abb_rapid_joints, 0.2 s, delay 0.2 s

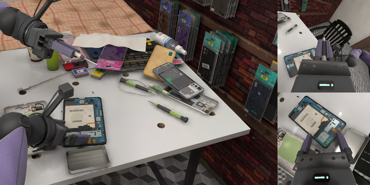R joints 60 48 -73 131 -161 60 55, 403 -38 28, 68 42 -60, 52 -85 0, 68. L joints 98 62 -91 128 20 -16 -89, 428 32 197, 61 -78 -14, -69 -61 39, 9. Torso joints 201. Camera 300 -595 551, 35 73 -59, 92 -39 7
T_ROB_R: MoveAbsJ [59.7,48.1,-72.9,130.6,-161.0,59.7,55.0], vmax, fine, tool0;
T_ROB_R: g_MoveTo 68.0;
T_ROB_L: MoveAbsJ [97.8,62.0,-90.8,128.2,19.8,-15.5,-88.9], vmax, fine, tool0;
T_ROB_L: g_MoveTo 9.2;
Set_torso [200.7];

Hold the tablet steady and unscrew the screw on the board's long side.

T_ROB_R: MoveAbsJ [59.7,48.2,-72.9,130.7,-161.1,59.7,55.0], vmax, fine, tool0;
T_ROB_L: MoveAbsJ [101.1,53.8,-91.8,116.0,17.9,1.8,-90.8], vmax, fine, tool0;
T_ROB_L: g_MoveTo 0.0;
